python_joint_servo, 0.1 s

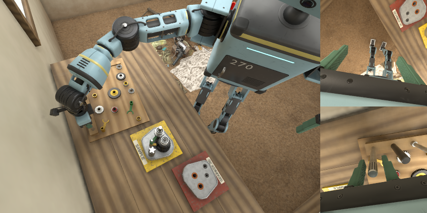R joints 103 59 -101 51 -82 75 33, 529 -600 886, 0 0 -100, -67 -75 0, 37. L joints 120 40 -66 113 110 -114 79, 394 177 1181, 0 0 -100, 0 -100 0, 110. Torso joints 459. Base. Camera 724 -252 1624, -47 -9 -88, -34 93 9
right.servo_j([1.806, 1.036, -1.758, 0.889, -1.434, 1.309, 0.570])
right.gripper.move(0.037)
left.servo_j([2.090, 0.691, -1.157, 1.965, 1.918, -1.991, 1.379])
left.gripper.move(0.110)
torso.move(0.459)
base.move(0.000, 0.000, 0.000)

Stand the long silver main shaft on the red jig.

right.gripper.move(0.000)
